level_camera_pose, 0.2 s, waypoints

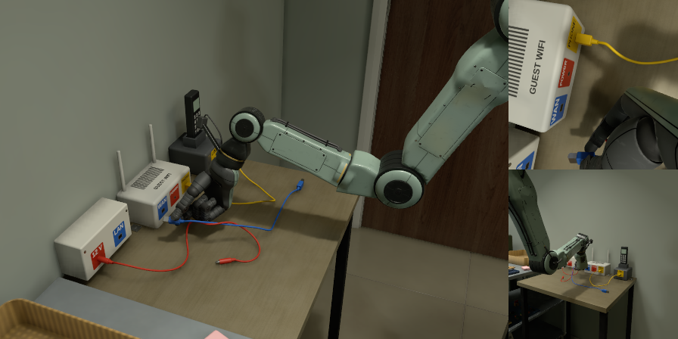R -168 759 1005, -72 42 -55, 20 88 42, 0, tips 18 42 149, 22 68 151, 8 54 76, -13 52 68. Base. Camera 1608, 0 53 85, 100 0 0
R458690501428542445520588542000t500500500i500500500m500500500r500500500 B500500500

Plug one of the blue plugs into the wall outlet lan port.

R455690498425535444523593528000t503514497i502487496m500499501r500499500
